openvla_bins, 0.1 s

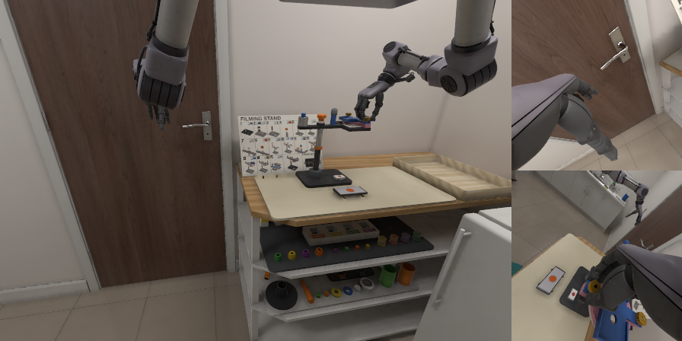R 449 -215 954, -1 92 39, -98 6 -18, 28, tips 15 25 125, 22 69 126, 5 68 125, -11 40 66, -27 38 59. L -369 -188 959, -1 92 39, 19 38 -91, 96, tips 15 12 123, 26 -105 124, 5 -106 125, -16 -106 122, -40 -102 103. Base. Camera 471, 1 -92 -38

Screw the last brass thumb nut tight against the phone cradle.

128 128 128 128 128 128 76 128 128 128 128 128 128 128 128 128 128 128 128 128 128 128 128 128 128 128 128 128 255 128 128 128 128 128 128 128 128 128 128 128 128 128 128 128 128 128 128
